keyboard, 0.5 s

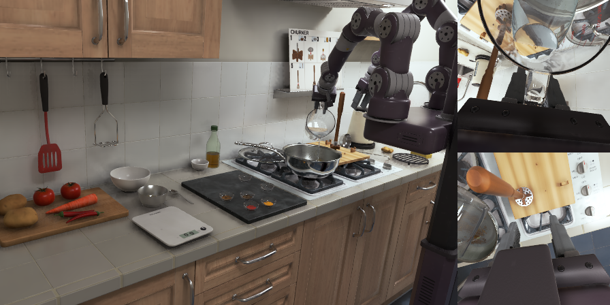R 600 291 1816, -19 94 29, 85 0 53, 50. L 415 309 1755, 7 78 62, -99 0 12, 26. Base. Camera 603, 2 29 96, 100 -6 0

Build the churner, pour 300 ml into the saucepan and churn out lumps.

L> f1 s2 i1 x26
